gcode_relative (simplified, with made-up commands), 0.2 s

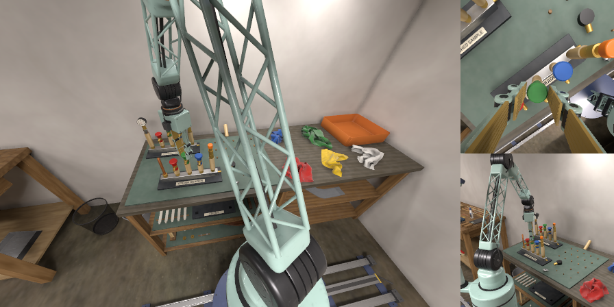R 648 -118 226, -1 0 -100, -99 -16 1, 48. Base. Head -45 41. Camera 39 150 766, 53 -53 -66, -71 -70 0

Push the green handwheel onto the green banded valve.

G91 G1 X0.0 Y0.0 Z0.0 A0.0 B0.0 C0.0 S52.7
